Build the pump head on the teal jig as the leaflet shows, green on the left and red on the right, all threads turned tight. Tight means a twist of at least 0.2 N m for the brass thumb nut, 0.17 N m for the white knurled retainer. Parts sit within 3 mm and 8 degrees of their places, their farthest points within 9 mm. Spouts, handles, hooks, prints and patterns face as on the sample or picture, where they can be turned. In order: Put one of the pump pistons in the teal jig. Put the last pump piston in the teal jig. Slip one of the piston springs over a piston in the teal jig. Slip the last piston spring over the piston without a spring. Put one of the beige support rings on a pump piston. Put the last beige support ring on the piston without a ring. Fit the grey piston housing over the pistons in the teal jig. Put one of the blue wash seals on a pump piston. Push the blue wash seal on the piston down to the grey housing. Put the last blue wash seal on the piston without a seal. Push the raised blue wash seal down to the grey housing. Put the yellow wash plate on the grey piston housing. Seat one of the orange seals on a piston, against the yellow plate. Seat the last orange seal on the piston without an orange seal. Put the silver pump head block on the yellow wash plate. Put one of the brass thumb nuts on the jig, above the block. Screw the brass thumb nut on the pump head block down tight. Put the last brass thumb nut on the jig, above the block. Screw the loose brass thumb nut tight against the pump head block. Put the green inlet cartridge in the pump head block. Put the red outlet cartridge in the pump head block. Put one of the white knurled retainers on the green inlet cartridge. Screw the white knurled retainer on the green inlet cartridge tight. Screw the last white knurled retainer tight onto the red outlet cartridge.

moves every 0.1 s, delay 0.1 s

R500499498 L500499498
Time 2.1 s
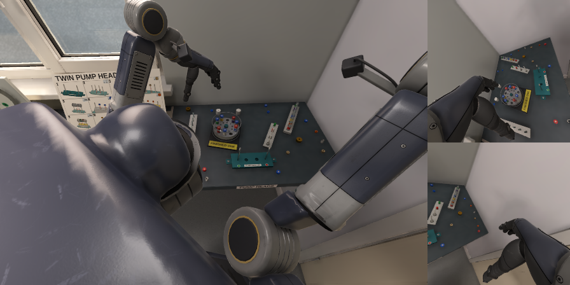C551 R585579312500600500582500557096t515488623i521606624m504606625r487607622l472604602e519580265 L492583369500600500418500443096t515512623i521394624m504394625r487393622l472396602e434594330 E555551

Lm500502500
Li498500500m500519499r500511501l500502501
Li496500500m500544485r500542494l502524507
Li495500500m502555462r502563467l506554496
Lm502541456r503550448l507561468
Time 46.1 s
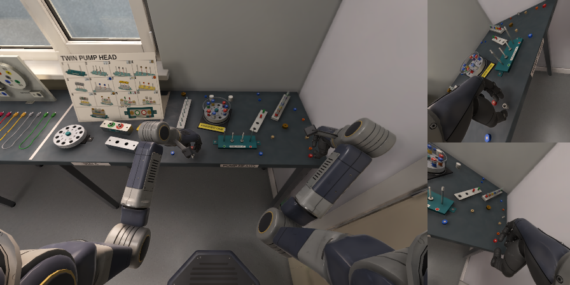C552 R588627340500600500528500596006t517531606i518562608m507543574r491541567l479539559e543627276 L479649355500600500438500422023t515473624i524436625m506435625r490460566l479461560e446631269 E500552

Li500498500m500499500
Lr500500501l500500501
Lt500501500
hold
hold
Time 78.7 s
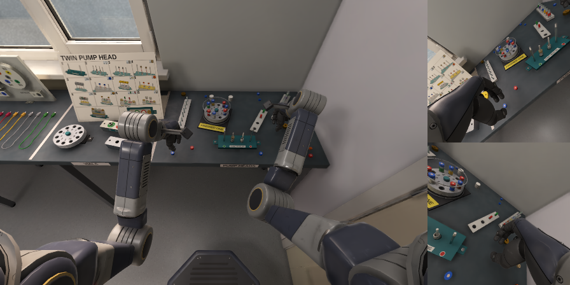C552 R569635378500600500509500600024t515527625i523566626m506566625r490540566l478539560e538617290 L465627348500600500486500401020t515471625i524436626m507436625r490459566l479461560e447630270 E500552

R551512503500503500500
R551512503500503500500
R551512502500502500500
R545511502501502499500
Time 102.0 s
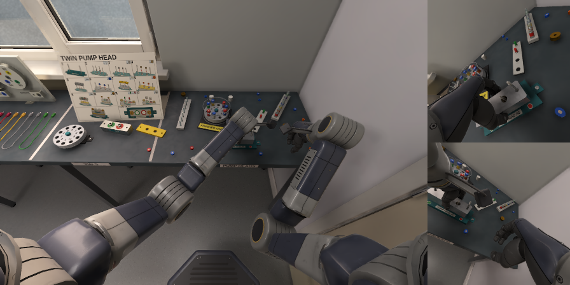C552 R571627345500600499514500599021t515529625i523565626m506565626r490540566l478539560e538628273 L527650375500600500498500400038t515481624i524428626m507427625r490457556l478458550e473613291 E500552

L499502499
hold
hold
L499501499
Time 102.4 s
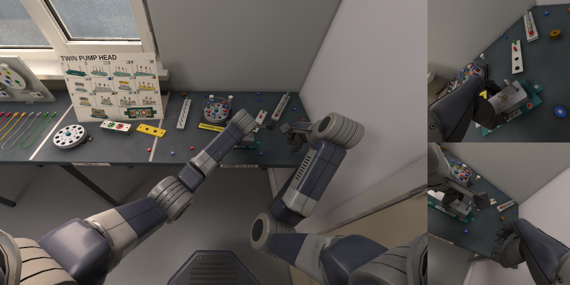C552 R571627345500600500514500599021t515529625i523565626m506565626r490540566l478539560e538628273 L527651375500600500498500400038t515481624i524428626m507428625r490457555l478458550e473613291 E500552

L499502498
L499502498
L499502499
hold
hold
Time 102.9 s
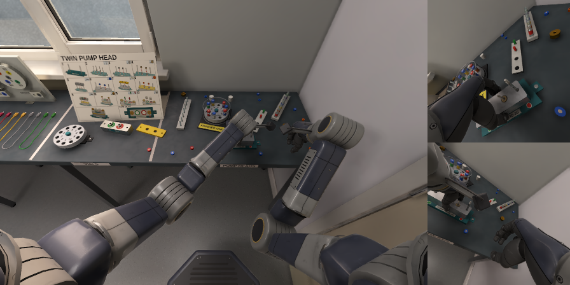C552 R571627345500600500514500599021t515529625i523565626m506565626r490540566l478539560e538628273 L528651375500600500498500400038t516481625i524428626m507428625r490457555l478458550e473613292 E500552

hold
Rt500495500i500506501m500496497
Rt500483502i498519503m499484485
Rt500469501i495531501m499479468
Rt500466498i495532497m499484457
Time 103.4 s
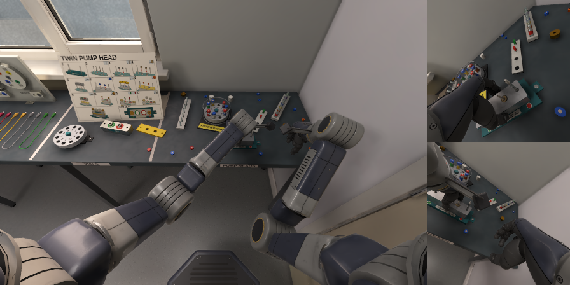C552 R571627345500600500514500599039t515513627i521585629m505549609r490540566l478539560e538628273 L527651375500600500498500400038t516481625i524428626m507428625r490457555l478458550e473613292 E500552

Rt500475496i494521495m501494469
hold
Rm501500495
Rm500501496
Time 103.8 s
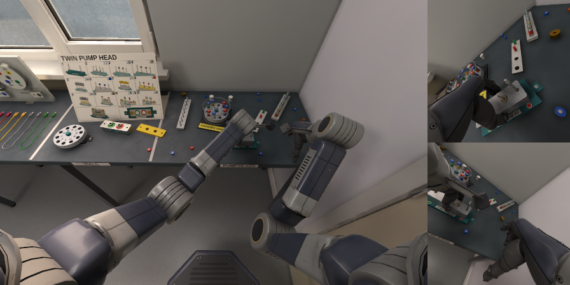C552 R571627345500600500514500599071t515488623i516606624m506543577r490540566l478539560e538628273 L527651375500600500498500400038t516481625i524428626m507428625r490457555l478458550e473613292 E500552

L499498499500500500500
hold
hold
hold
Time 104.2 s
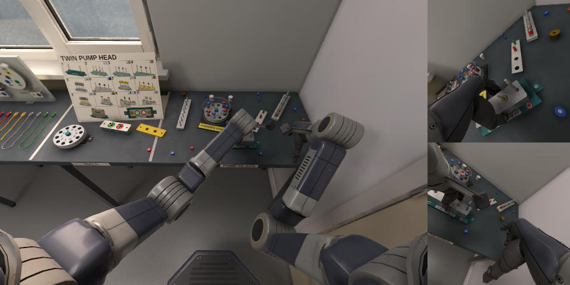C552 R571627345500600499514501599072t515488623i516606624m506544574r490540566l478539560e538628273 L527651375500600499498499400038t516481625i524428626m507428625r490457555l478458550e473613291 E500552

L499498499
hold
hold
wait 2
L499499499t500486498i499507499m500506498
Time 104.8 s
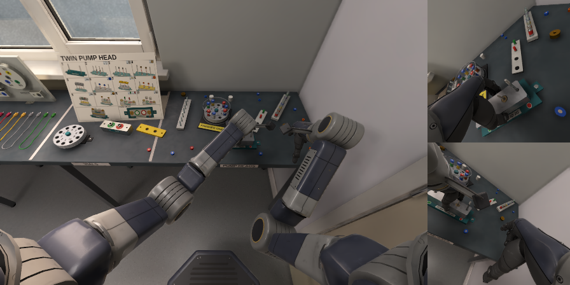C552 R571627345500600500514500599072t515488623i516606624m506544574r490540566l478539560e538628273 L527651375500600500498500400038t516481625i524428626m507428625r490457555l478458550e473613291 E500552

Lt500501500i500501500m500501500
Lt500501500i500498500m500499500
Lt500502500i500497500m500497500
Lt500503500i500496500m500496500
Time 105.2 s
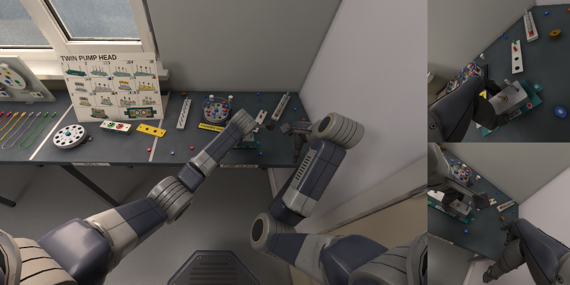C552 R571627345500600500514500599072t515488623i516606624m506544574r490540566l478539560e538628273 L527651375500600500498500400042t516484625i525426626m507427626r490457556l478458550e473613291 E500552

Lt500506500i500492500m500492500r500501502l500501501
Lr500503503l501502505
Lt499503500r500502506l500501504
Lt499500500i499499500l501502504
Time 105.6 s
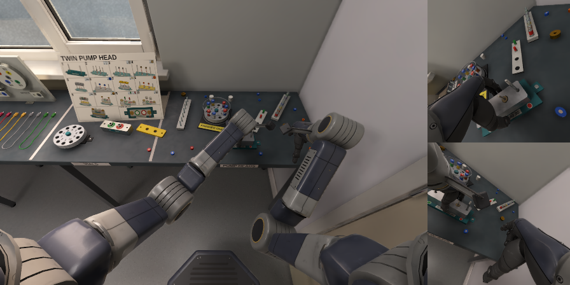C552 R571627345500600500514500599072t515488623i516606624m506544574r490540566l478539560e538628273 L527651375500600500498500400056t515489625i525418626m507418626r490459559l478460554e473613292 E500552

Lm499500500r500500505l501501504
L500497498r500500505l501501504
L500491498r500500506
L500482499r500500506
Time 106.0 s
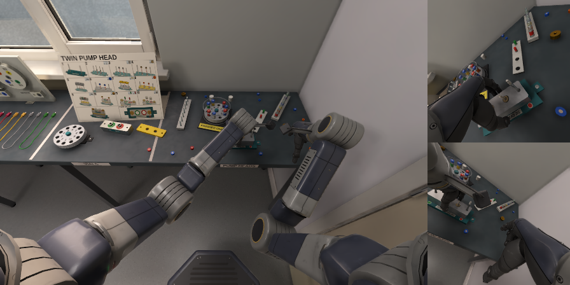C552 R571627345500600500514500599072t515488623i516606624m506544574r490540566l478539560e538628273 L527649375500600500498500400056t515489625i524418626m506418626r490460565l479461559e473612292 E500552

L500471499r500500503l500500501
L500466499r500500499
L499466499r500500498
L499471499
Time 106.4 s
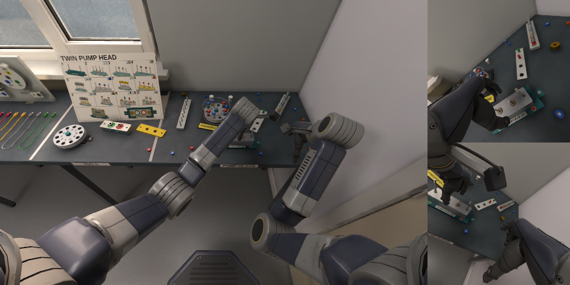C552 R571627345500600500514500599072t515488623i516606624m506544574r490540566l478539560e538628273 L527636375500600500498500400056t515489625i524418626m506418626r490460567l479461559e474609294 E500552

L499478500
L499487499
L499494499
hold
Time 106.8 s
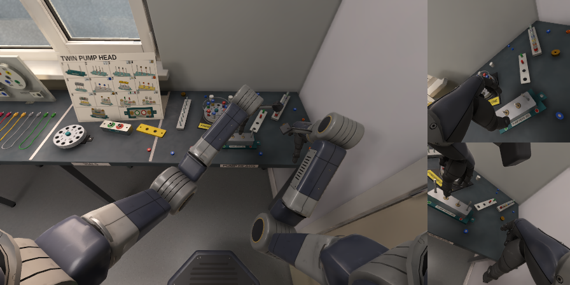C552 R571627345500600500514500599072t515488623i516606624m506544574r490540566l478539560e538628273 L527630375500600500498500400056t515489625i524418626m506418626r490460566l479461559e475607295 E500552

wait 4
L500500499
hold
hold
hold
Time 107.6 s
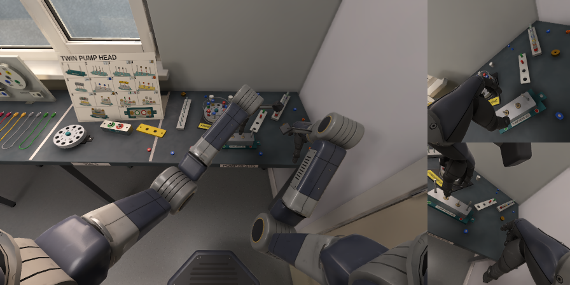C552 R571627345500600500514500599072t515488623i516606624m506544574r490540566l478539560e538628273 L528630375500600500498500400056t515489625i524418626m506418626r490460566l479461559e475607296 E500552

B502499500
B510496500
B520492500
B531488500
B539485500
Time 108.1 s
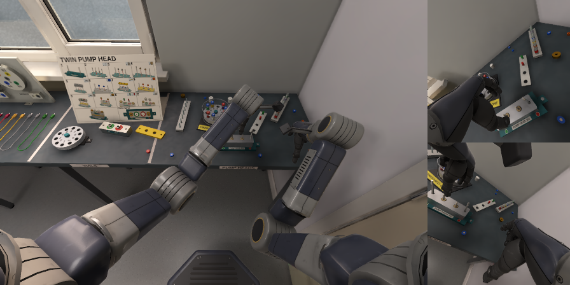C552 R571627346500600500514500599072t515488623i516606624m506544574r490540566l478539560e540628277 L528629376500600500498500400056t515489625i524418626m506418626r490460566l479461559e477607299 E500552

B546482500
B550480501
B553480501
B553480500
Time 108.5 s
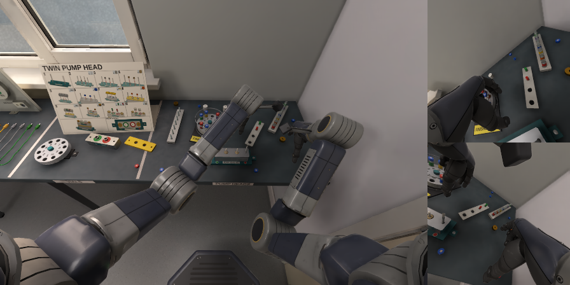C552 R571627345500600500514500599072t515488623i516606624m506544574r490540566l478539560e539628276 L528630375500600500498500400056t515489625i524418626m506418626r490460566l479461559e476607299 E500552

B550480500
B545482501
B540485501
B532488500
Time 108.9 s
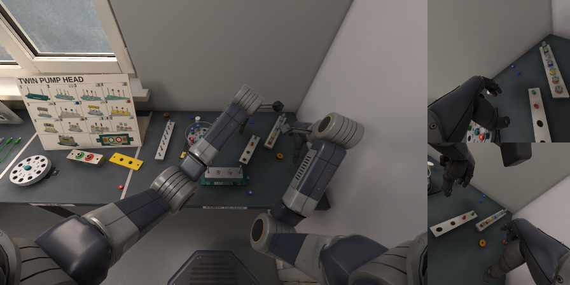C552 R570627345500600499514501599072t515488623i516606624m506544574r490540566l478539560e538628272 L527630375500600499498499400056t515489625i524418626m506418626r490460566l479461559e475607295 E500552

B522491500
B511495500
hold
hold
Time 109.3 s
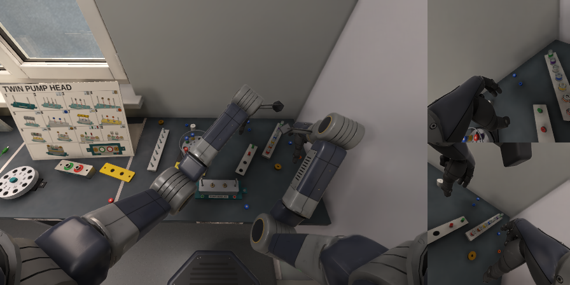C553 R570627344500600499514501599072t515488623i516606624m506544574r490540566l478539560e538628271 L527630374500600499498499400056t515489625i524418626m506418626r490460566l479461559e475607294 E500552

hold
hold
hold
hold
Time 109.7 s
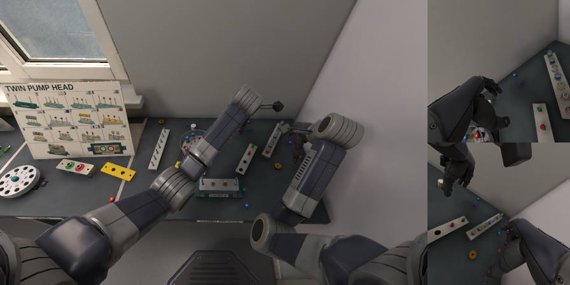C552 R571627345500600500514500599072t515488623i516606624m506544574r490540566l478539560e538628273 L528630375500600500498500400056t515489625i524418626m506418626r490460566l479461559e476607296 E500552

hold
hold
hold
hold
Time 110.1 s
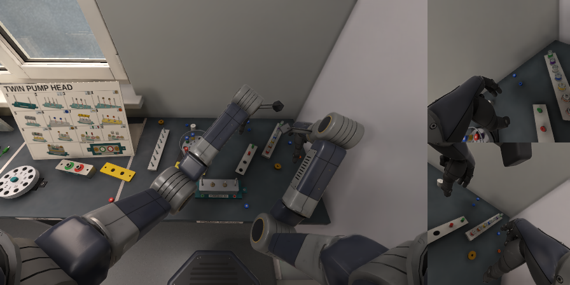C552 R571627345500600500514500599072t515488623i516606624m506544574r490540566l478539560e538628273 L528630375500600500498500400056t515489625i524418626m506418626r490460566l479461559e475607296 E500552

hold
Re508502498
Re514504497
hold
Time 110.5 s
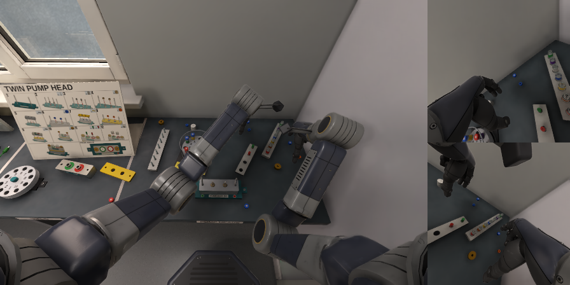C552 R571627345500600499514501599072t515488623i516606624m506544574r490540566l478539560e541629272 L528630375500600500498500400056t515489625i524418626m506418626r490460566l479461559e475607295 E500552

hold
hold
R494502507500497500500t500505501i499495501 L499490499
R489507516500493500500t500512502i499488502 L499479499
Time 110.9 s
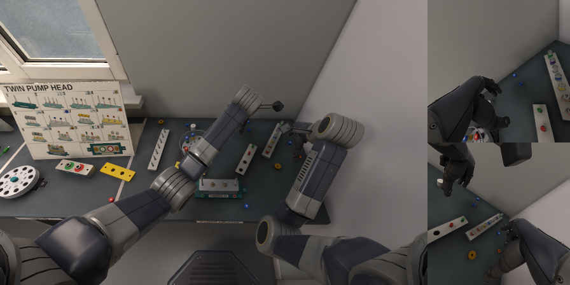C552 R570627346500600499512501599070t515489623i515604624m506544574r490540566l478539560e542628272 L527628375500600500498500400056t515489625i524418626m506418626r490460566l479461559e476607296 E500552

R484511526500490500500t501514501i500488501 L500467500
R481514533501487500500t500512498i500487495 L500458499
R477516538501485500500t500510492i500489490 L499451499
R476518540501484500500t500512484i501487483 L499449499
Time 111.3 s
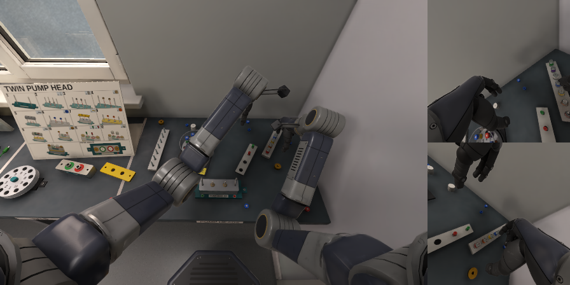C552 R562634360500600499494501600044t515506622i515586620m506544574r490540566l478539560e541626277 L528612375500600500498500400056t515489625i524418626m506418626r490460566l479461559e478600300 E500552

R475518541501483500500t501510485i502490487 L499447499
R475518542501483500500t501511490i501490493 L499448499
R475518542501483500500t501511496i501490499 L499453499
R476518541501484500500t501510499i500495500 L500460499
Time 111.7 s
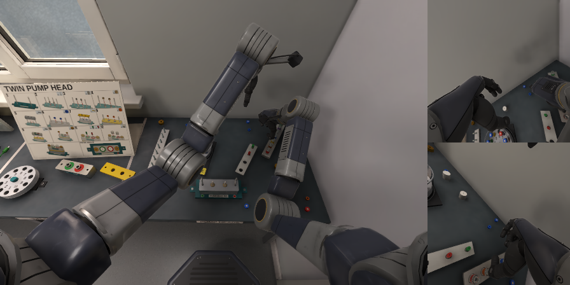C552 R551642379500600499468501595023t516520607i517572608m506544574r490540566l478539560e541620288 L527590375500600500498500400056t515489625i524418626m506418626r490460566l479461559e482587305 E500552

R478517537501486500500t501508499i501495500 L500471499
R482516530501488500500t500498499i501497499 L499481499
R488515518501492500500t500504497i502490495m500500497r500501498l501501498 L499491498
R494513507t500499500i500498500m501500500r501500500l501500500 L499496498
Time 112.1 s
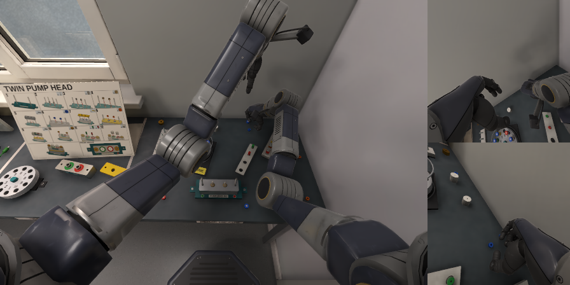C552 R544650392500600499452501588014t517525606i518565606m506544574r490540565l478539559e543612297 L528581375500600500498500400056t515489625i524418626m506418626r490460566l479461559e484580306 E500552

R498508501t500502500m500500501r500500501
R500502499501500500500t500503500i500498501m500500501r500500501l501500500
R500499499t500501501i499502501m500500501l500501500
hold
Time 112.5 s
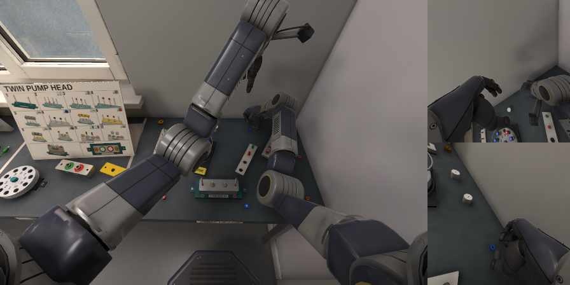C552 R544652393500600500452500588010t517529606i518563607m506544574r490540566l479539559e543612297 L528581375500600500498500400056t515489625i524418626m506418626r490460566l479461559e484580307 E500552

hold
Ri500501500
Rl500499500
R498499499
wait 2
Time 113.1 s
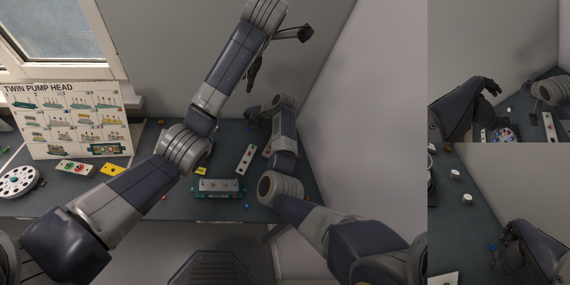C552 R543652393500600500452500588012t517528607i517566608m507544575r490540566l478539559e543612297 L528581375500600500498500400056t515489625i524418626m506418626r490460566l479461559e484580307 E500552

hold
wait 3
R500504500
R501510501
R501514501
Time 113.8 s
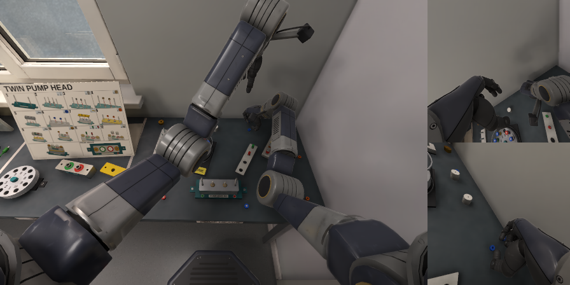C552 R543653393500600500452500588012t517528607i517566608m507544575r490540566l478539559e544612297 L528581375500600500498500400056t515489625i524418626m506418626r490460566l479461559e484580307 E500552

R500514500
R499512499
R499509498
hold
